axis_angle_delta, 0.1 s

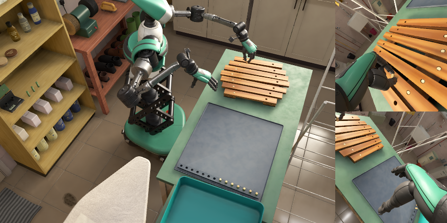R 346 -398 270, 0 0 -100, 100 0 0, 96, tips 15 -12 123, 21 106 124, 4 106 125, -12 107 122, -28 104 102. L 644 8 91, 0 -1 -100, -74 67 -1, 1, tips 15 -35 124, 16 -58 126, 6 -44 71, -10 -41 62, -21 -40 56. Base. Camera 285 -1537 1449, -8 63 -77, 100 5 -6

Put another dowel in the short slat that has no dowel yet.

right position: 0.0 0.0 0.0; thumb: 0.0 0.0 0.0; index: 0.0 0.0 0.0; middle: 0.0 0.0 0.0; ring: 0.0 0.0 0.0; little: 0.0 0.0 0.0
left position: -0.6 4.8 0.5; rotation: -0.13 0.06 0.99 5.0; gripper: 0.0; thumb: 0.0 -0.4 -0.1; index: 0.0 0.3 -0.1; middle: 0.0 0.0 0.0; ring: 0.0 0.1 0.1; little: 0.0 0.0 0.0
base: 0.0 0.0 0.0
